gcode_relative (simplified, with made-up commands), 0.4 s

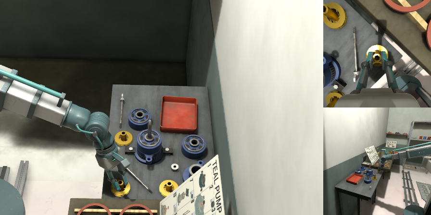R 662 -155 -9, 29 -29 -91, -71 -70 0, 19. Base. Camera 745 -977 1252, 3 68 -73, 100 0 4

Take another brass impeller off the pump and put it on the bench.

G91 G1 X0.4 Y-0.2 Z-0.3 A-0.1 B-0.1 C-0.1 S38.7
